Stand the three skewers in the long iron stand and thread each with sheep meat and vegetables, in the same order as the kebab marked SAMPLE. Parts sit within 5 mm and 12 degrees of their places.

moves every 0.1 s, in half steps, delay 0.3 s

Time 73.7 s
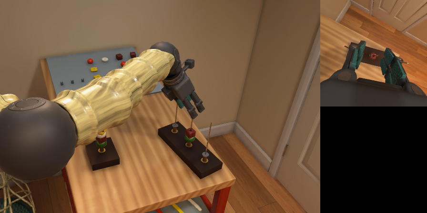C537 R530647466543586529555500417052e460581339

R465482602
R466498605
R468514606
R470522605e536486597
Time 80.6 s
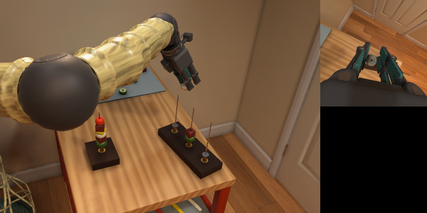C537 R533642476543586529555500417028e465575349

R510518470500500500500
R503512488
hold
hold
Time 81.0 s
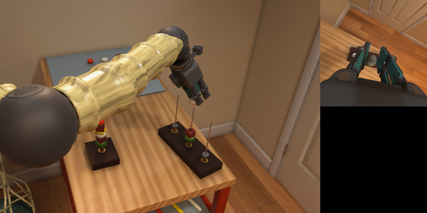C537 R538645463543586529555500417028e460580339

R499498502
R499500502
R499508502
R498518504
R498528504
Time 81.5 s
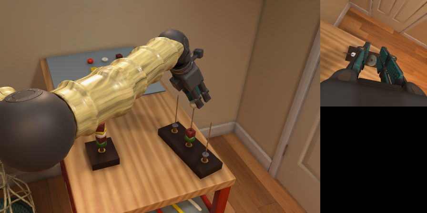C537 R538646462543586528555500417028e460580339

R498540504
R499562502
R500580500
R498578499e512528507
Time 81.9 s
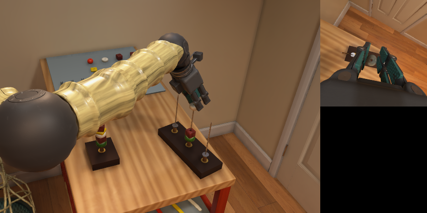C537 R538651463543586528555500417028e461582340

R498564499e510524506
R497542501e509520506
R499524502
R499510502
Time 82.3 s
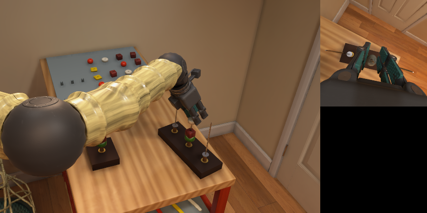C537 R538666463543586528555500417028e463587341

hold
hold
R498498499498500499523
hold
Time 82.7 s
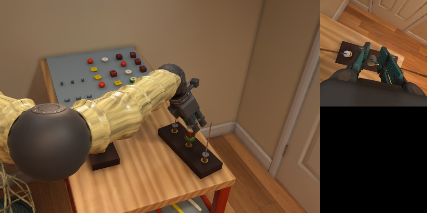C537 R538671463543586529555500417028e464588341

R499500502500500500500
hold
R498496499
R493478497
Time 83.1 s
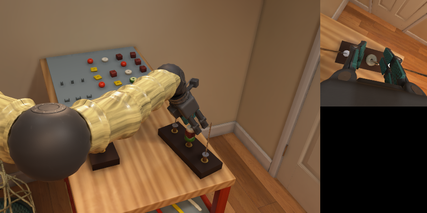C537 R538671463543586528555500417052e464588342

R487454495
R483424495
R477406497
R467402512
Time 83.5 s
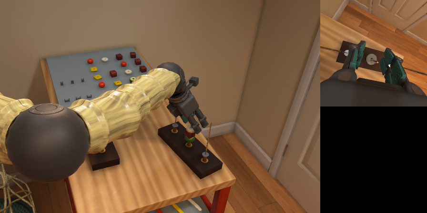C537 R537667462543586528555500417052e463587340

R457410530500502500500
R448430554
R441450571
R436474582e526466558
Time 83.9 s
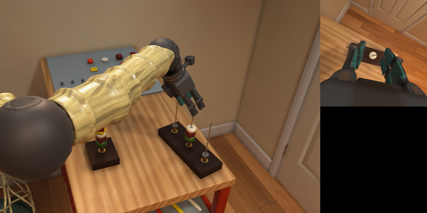C537 R530647464543585528555500416052e459580338

R437488585499502502500e530470564
R438504587
R442512589
R442522589500500500500
